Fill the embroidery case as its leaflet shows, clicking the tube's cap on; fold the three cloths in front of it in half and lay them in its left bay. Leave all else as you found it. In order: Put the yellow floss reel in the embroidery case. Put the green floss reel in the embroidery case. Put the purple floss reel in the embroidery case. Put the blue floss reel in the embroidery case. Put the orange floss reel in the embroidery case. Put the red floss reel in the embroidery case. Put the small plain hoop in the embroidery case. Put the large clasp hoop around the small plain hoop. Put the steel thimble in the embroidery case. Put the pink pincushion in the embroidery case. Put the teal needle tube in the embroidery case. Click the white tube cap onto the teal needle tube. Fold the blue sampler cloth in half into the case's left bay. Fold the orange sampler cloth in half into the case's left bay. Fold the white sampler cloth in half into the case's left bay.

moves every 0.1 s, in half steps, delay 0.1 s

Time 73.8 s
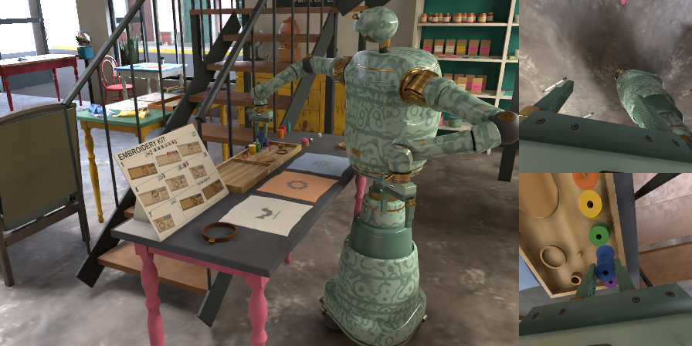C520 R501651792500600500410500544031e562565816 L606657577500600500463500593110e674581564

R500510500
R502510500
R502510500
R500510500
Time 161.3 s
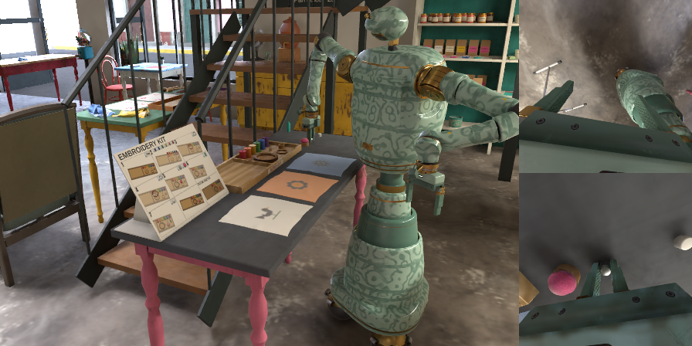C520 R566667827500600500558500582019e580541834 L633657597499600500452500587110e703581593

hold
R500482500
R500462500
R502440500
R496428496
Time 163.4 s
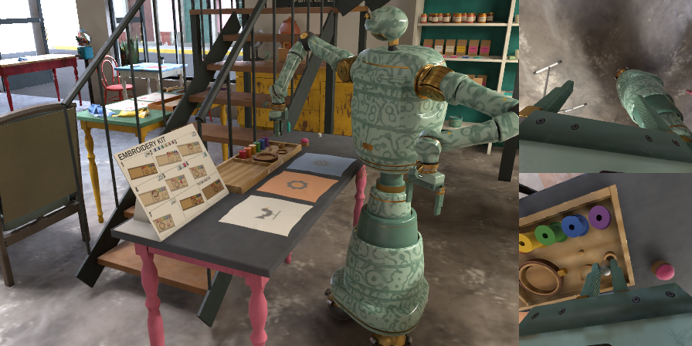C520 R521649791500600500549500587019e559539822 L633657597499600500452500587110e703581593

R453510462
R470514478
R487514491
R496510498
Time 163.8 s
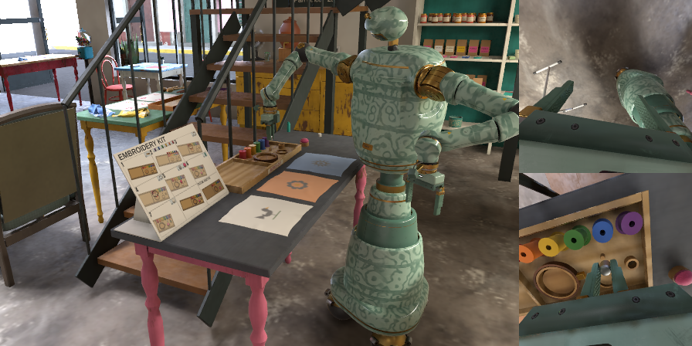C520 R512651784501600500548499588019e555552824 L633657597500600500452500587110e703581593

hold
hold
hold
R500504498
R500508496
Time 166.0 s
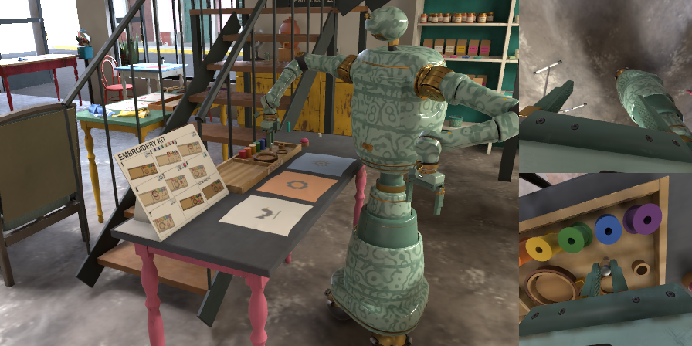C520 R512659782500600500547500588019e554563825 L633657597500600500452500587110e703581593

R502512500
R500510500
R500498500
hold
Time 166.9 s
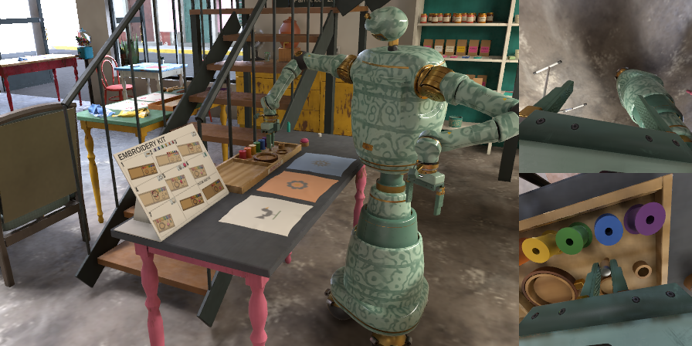C520 R512660782500600500547500588019e552561823 L633657597500600500452500587110e703581593

R500498502
hold
R502498502
R502498504
R502500504
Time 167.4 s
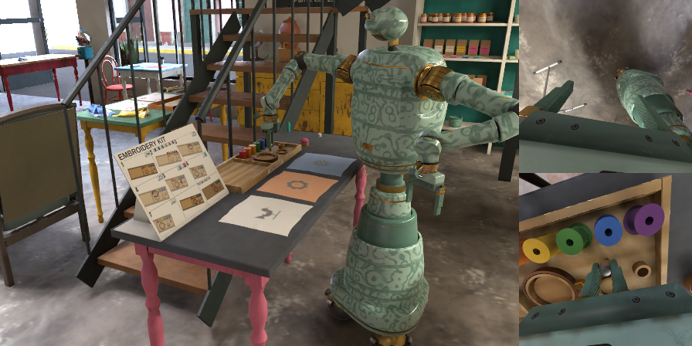C520 R512660783500600500547500588019e553562824 L633657597500600500452500587110e703581593

R500504502
R500506500
R500504500
R500506500
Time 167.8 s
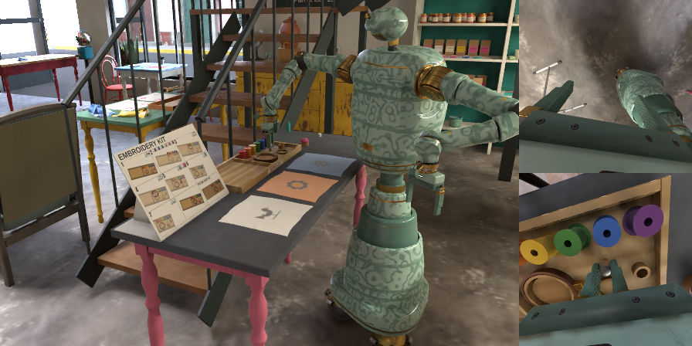C520 R512661783500600500547500588019e553562824 L633657597500600500452500587110e703581593

R500508500
R500510500
R500508500
R500508500
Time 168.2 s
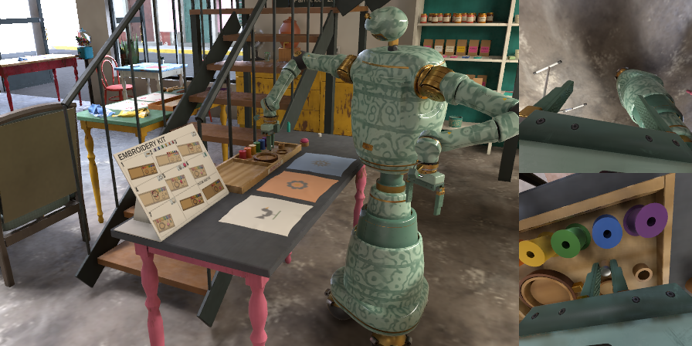C520 R512662783500600500547500588019e551561822 L633657597500600500452500587110e703581593

R500506500
R502506500
R502506500
R500500500
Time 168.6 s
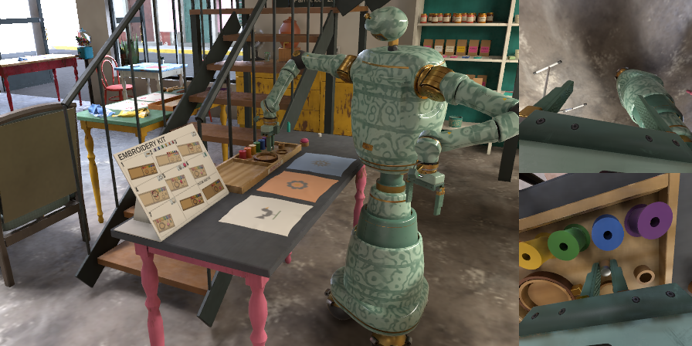C520 R512664783500600500547500588019e550560821 L633657597500600500452500587110e703581593

hold
R500498500
hold
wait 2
R500498500500500500514
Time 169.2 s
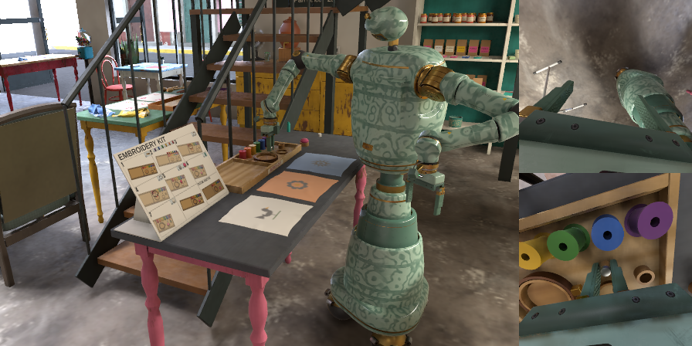C520 R512664783500600500547500588019e550560821 L633657597499600500452500587110e703581593

hold
R502500500
hold
hold
R500496500
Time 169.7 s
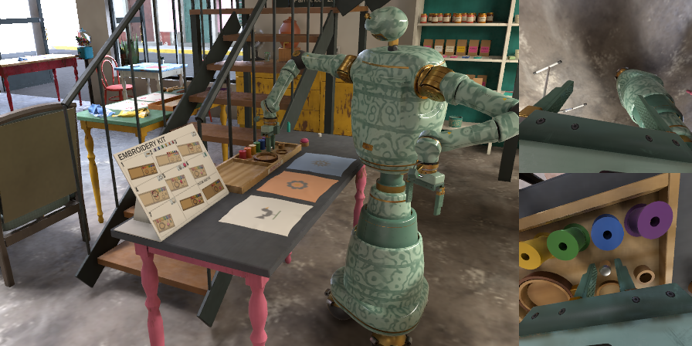C520 R512664783500600500547500588033e550560821 L633657597500600500452500587110e703581593

R500478502
R502458502e545536540
R508448503e578596552
R511448507
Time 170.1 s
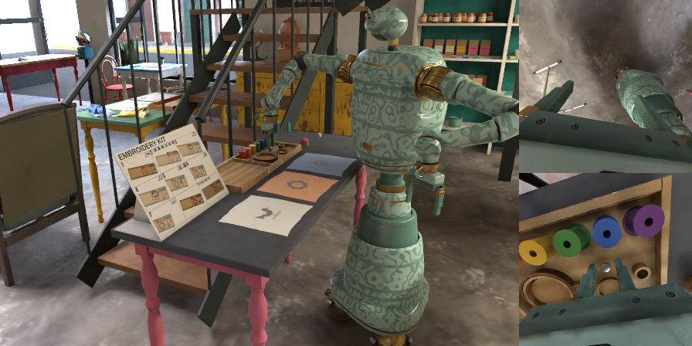C520 R512660783500600500547500588033e555564825 L633658597500600500452499587110e703581593

R515448513500502500508
R534460523
R561478539502504500507
R578492552502506500500
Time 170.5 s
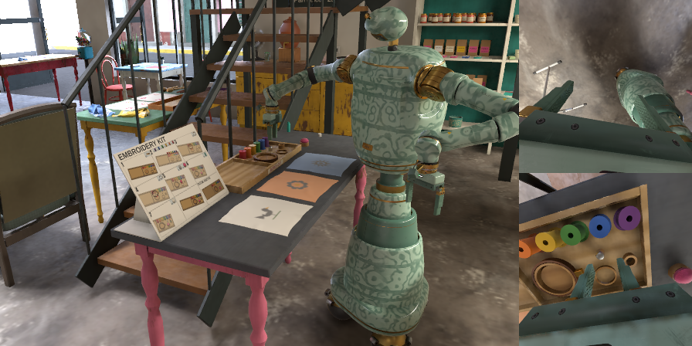C520 R516650785500600499547501588041e570582832 L633658597500600500452499587110e703581593

R582496557502506500506
R580498555
R580500553502504498505e608526501
R580500553502506498500e611536487
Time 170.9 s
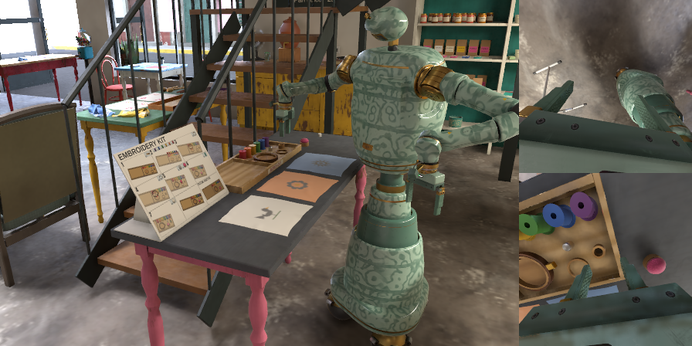C520 R532648796499600499550501586052e593592835 L633657597499600500452499587110e703581593

R582500555502506498507e613542473
R582502555500506498500e611534467
R578508552e604536456
R557520537502502498500e574542454
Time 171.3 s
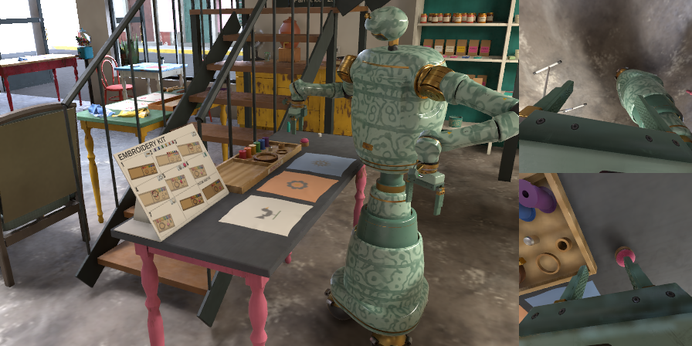C520 R548648807499600499554501584064e617601830 L633657597499600500452500587110e703581593

R531534518502502498500
R511532509
R502518504
R502506502
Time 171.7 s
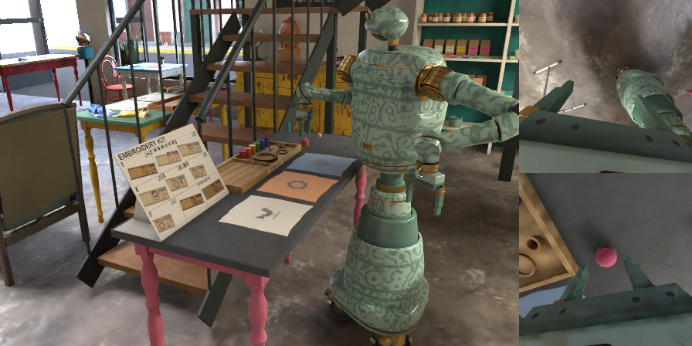C520 R556654811500600500555500584064e627608823 L633657597499600500452500587110e703581593

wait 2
R500500500
hold
R500506500
R500512500500500500497
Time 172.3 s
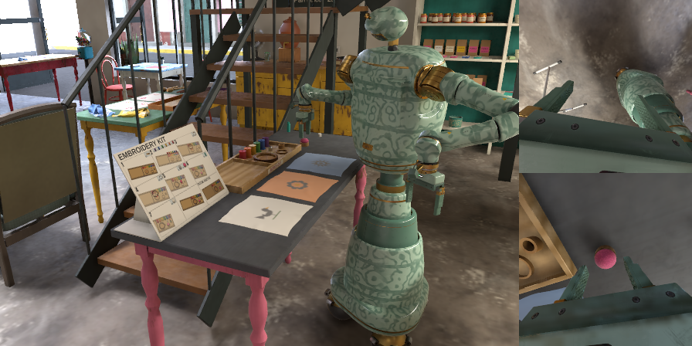C520 R556655812500600500555500584064e627608822 L633657597499600500452500587110e703581593

R500520502
R500528502
R500530502e506530474
R502530500
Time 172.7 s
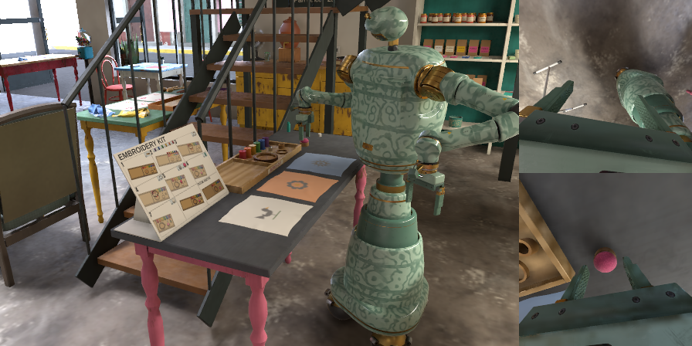C520 R556659812500600500555500584061e628611820 L633657597499600500452500587110e703581593

R502526500
R500520502
R500512502
hold
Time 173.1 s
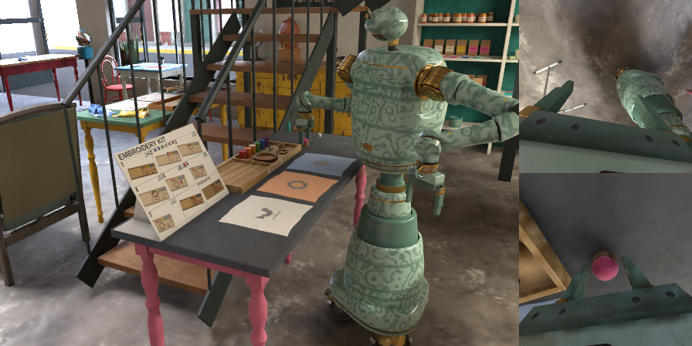C520 R556665812500600500555500584061e628616816 L634657597499600500452500587110e703581593

hold
R500500500
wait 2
R500500500500500500497
hold
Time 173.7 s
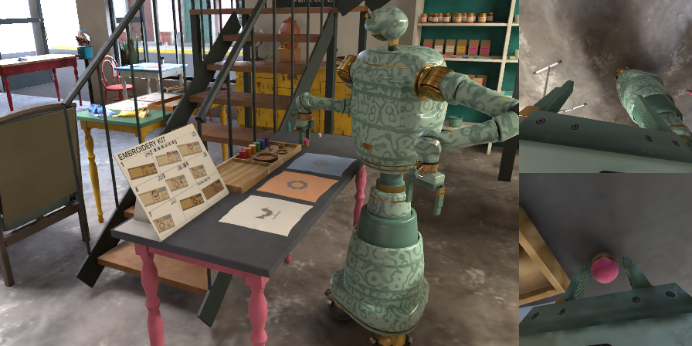C520 R556665812500600500555500584061e628616815 L633657597499600500452500587110e703581593

R500500500500500500497
hold
R500498500500500500497
hold
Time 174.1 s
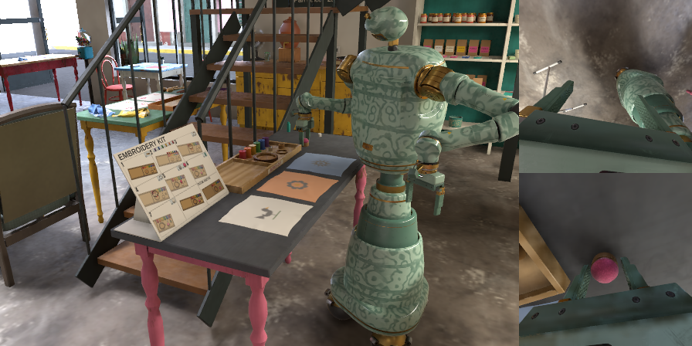C520 R556666812500600500555500584055e628616815 L633657597499600500452500587110e703581593

R500500500500500500497
R500500500
R500500500500500500497
hold
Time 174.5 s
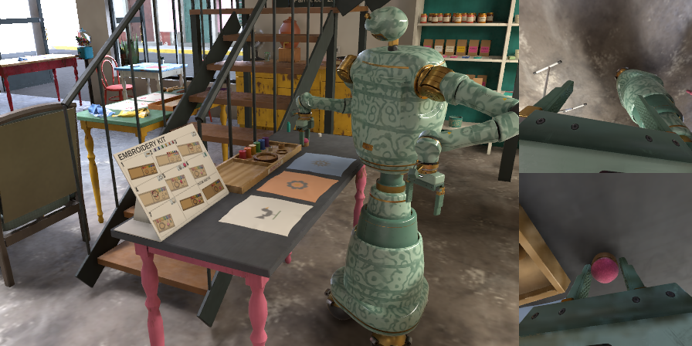C520 R556666812500600500555500584049e628616815 L633657597499600500452500587110e703581593

R500500500500500500497
hold
R500498500500500500497
hold
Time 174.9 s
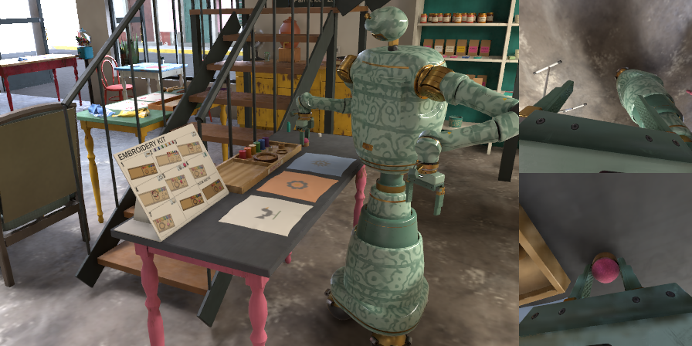C520 R556665812500600500555500584044e628616815 L634657597499600500452500587110e703581593

hold
hold
R500484500
R500464500
R498446498
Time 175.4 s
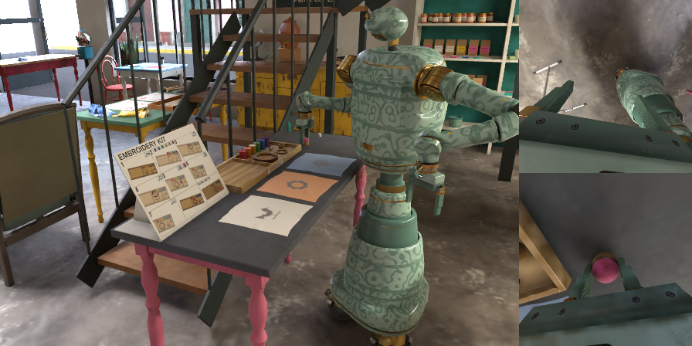C520 R556663812500600500555500584044e628615816 L633657597500600500452500587110e703581593

R495438492e487458539
R480448474500498500500e469466538
R465466457
R456484446500496500500
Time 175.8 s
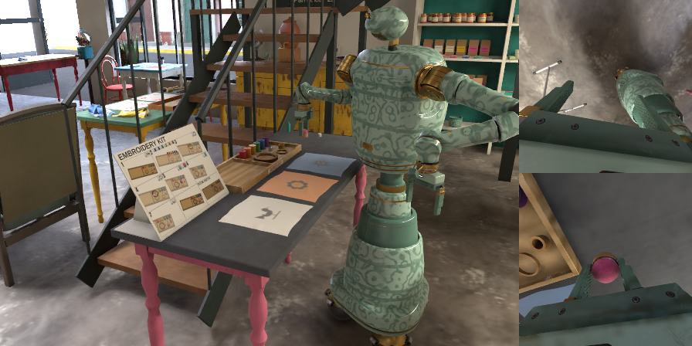C520 R554652809500600500554500584044e625608824 L634657597499600500452499587110e703581593

R454494444
R452498442498496502500e426498516
R452498442498496502500e423500510
R452498442498496500500e419496508
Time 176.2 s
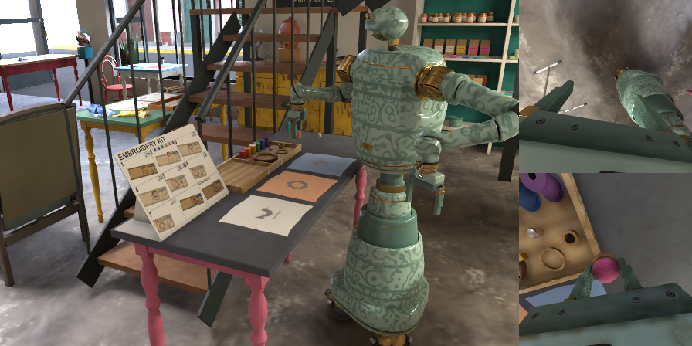C520 R544651797500600500552500585044e610604830 L634658597500600500452500587110e703581593

R452498444500496500500e415490503
R452498442500496500500
R452498442498496502500
R452502442498496502500e421488490
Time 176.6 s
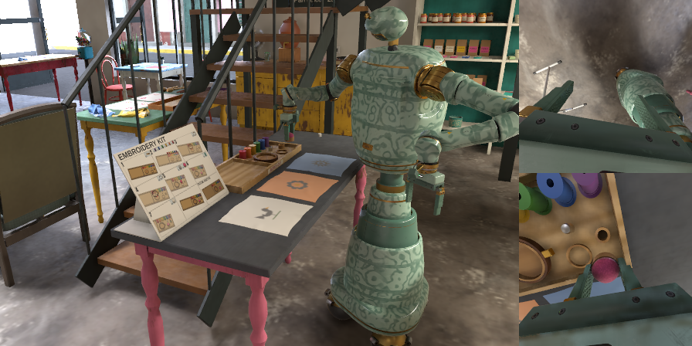C520 R534651784500600501550499587044e591602831 L633657597499600500452500587110e703581593

R456506446498496502500e427492484
R469514463e453502484
R483522481e485516487
R494520494e499518488
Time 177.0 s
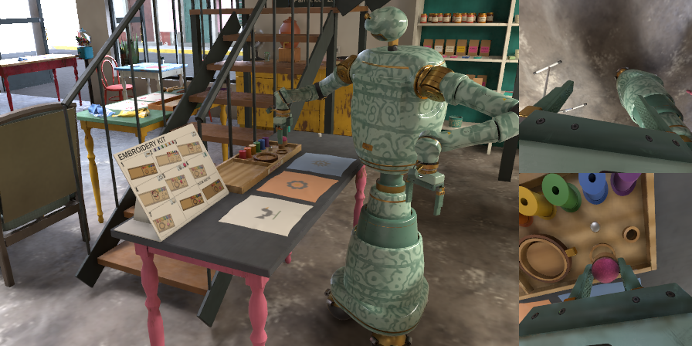C520 R526653775500600501548500588044e577600828 L633658597500600500452500587110e703581593

R500512498e503512492
R500506500500500500500
hold
hold
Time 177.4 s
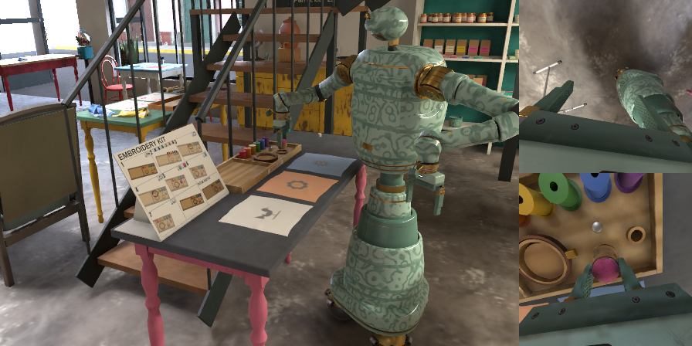C520 R526655775500600500548500588044e577602827 L633657597499600500452500587110e703581593

hold
R502500500
R500506500
R500510500
R500510500
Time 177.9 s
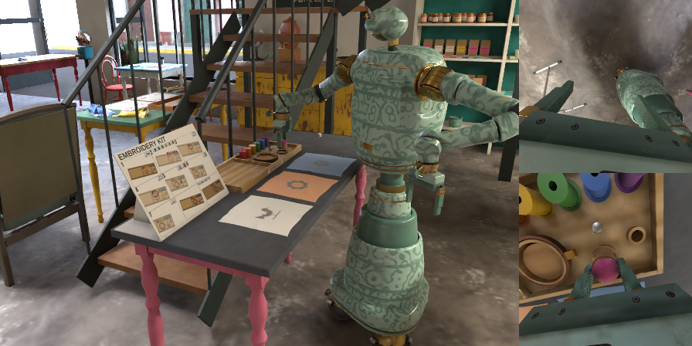C520 R526656775500600500548500588044e577603826 L633657597499600500452500587110e703581593

R500510498
R498510498
R498510500
R500510500
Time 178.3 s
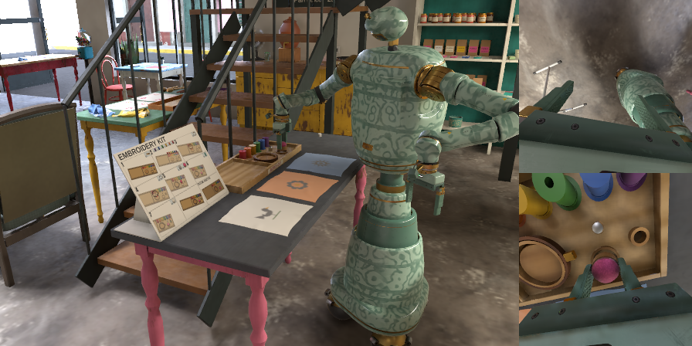C520 R526659774500600500548500588044e577604826 L633657597499600500452500587110e703581593

R502510500
R502510500
R500510500
R500510500
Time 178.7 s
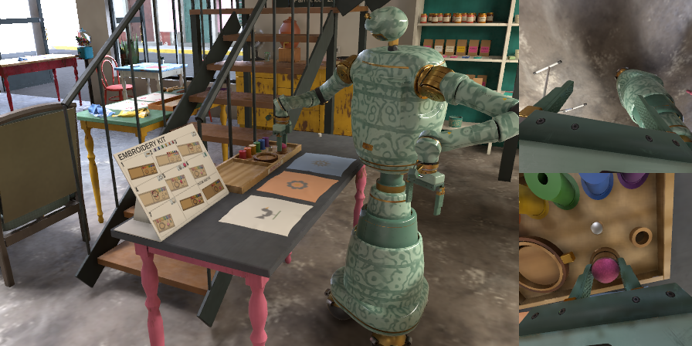C520 R526661774500600500548500588044e578606825 L633657597499600500452500587110e703581593

R500510500
R500510500e506514494
R500506500
R500498500
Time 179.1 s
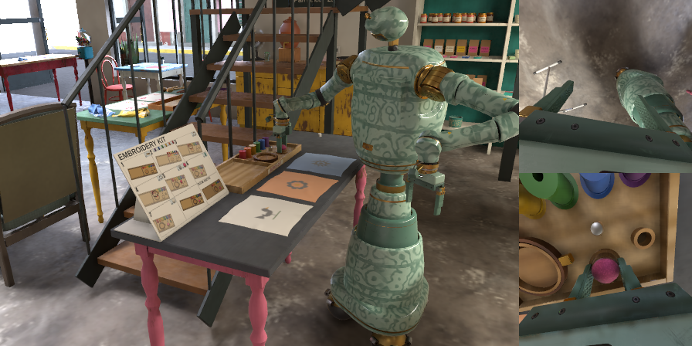C520 R526663774499600500548500588044e578607824 L634658597499600500452500587110e703581593

hold
hold
hold
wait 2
R500500502500500500513
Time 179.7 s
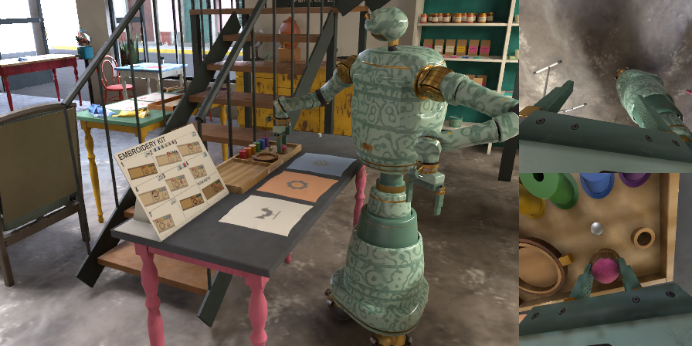C520 R526662774500600500548500588044e578608824 L634657597500600500452500587110e703581593

hold
hold
hold
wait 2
R502478498
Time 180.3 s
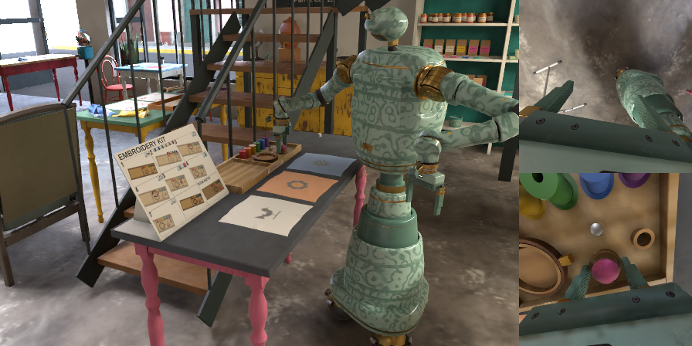C520 R526662774500600500548500588057e579608824 L633657597500600500452500587110e703581593

R502454498
R500430502
R501422510
R505434537
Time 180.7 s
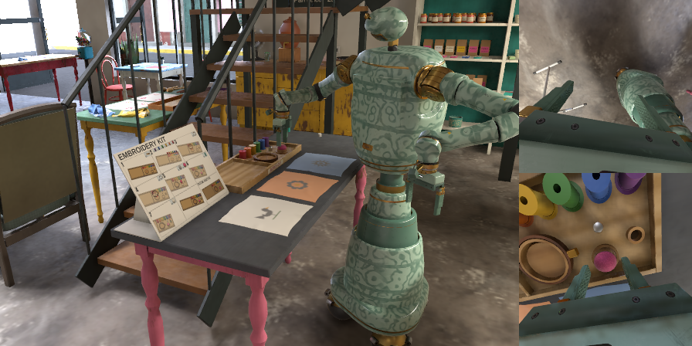C520 R526652775499600500548500588057e576601827 L633657597500600500452500587110e703581593

R511458565500498498497
R513480585
R515494591e574530504
R515500593
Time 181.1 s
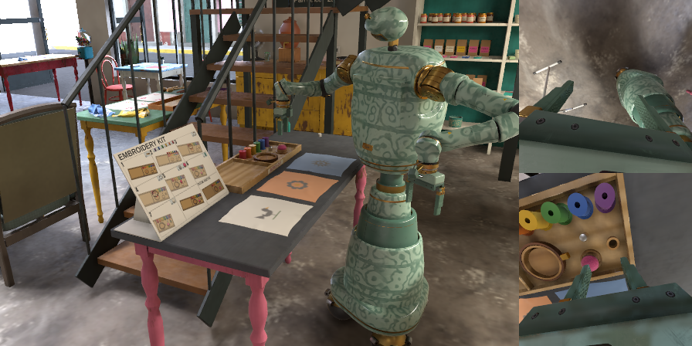C520 R528644788500600499547501588054e583597832 L634657597499600500452499587110e703581593

R514502595502502500497
R514502597
R514500595
R514500595e535514493
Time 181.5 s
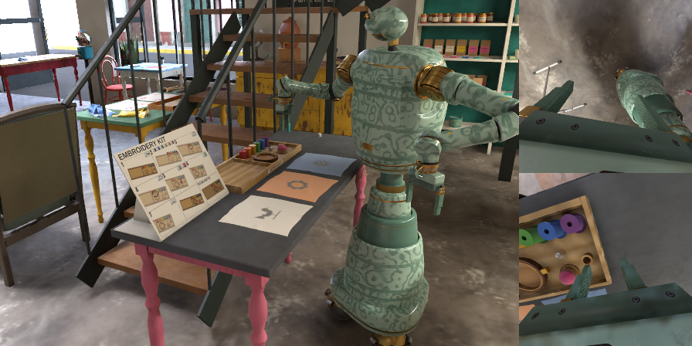C520 R530644808499600499548501588051e597602831 L633657597499600500452499587110e703581593

R512500595502500498497e527518490
R514502595
R515502593
R514500595
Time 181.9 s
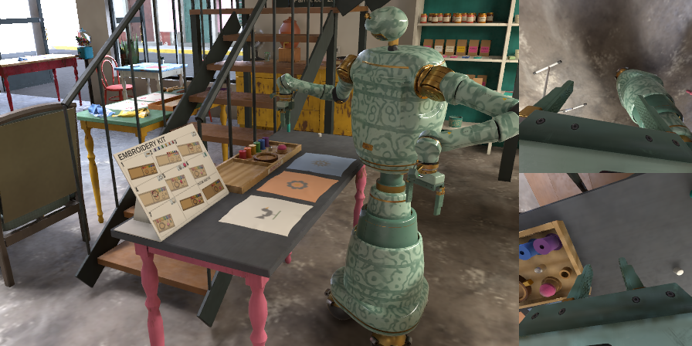C520 R533644827500600500547500588048e603605830 L633657597499600500452499587110e703581593

R514500595500500500497e501512492
R514500595e495514492
R517500594e488510495
R517500594
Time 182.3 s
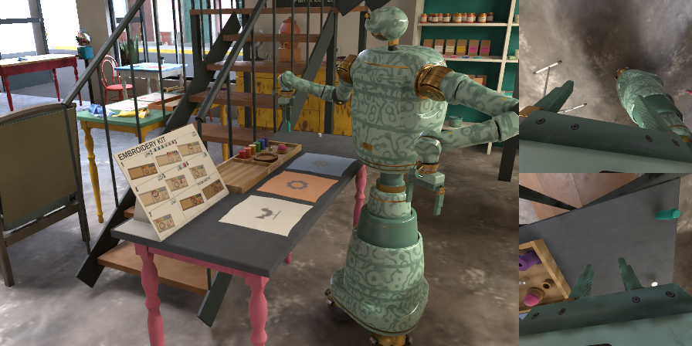C520 R535644847500600499547501588045e603607829 L633657597499600500452500587110e703581593

R515500593502500500497
R514502595
R515502593
R515502593502500498500
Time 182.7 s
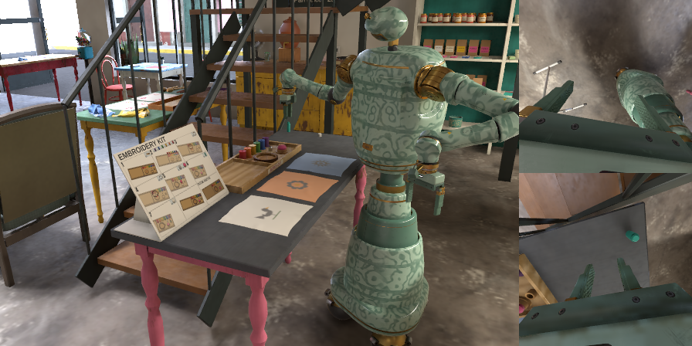C520 R538644866499600499547501588042e598606829 L634657597499600500452499587110e703581593

R515506587
R511518563
R507530537502500500497
R505526516
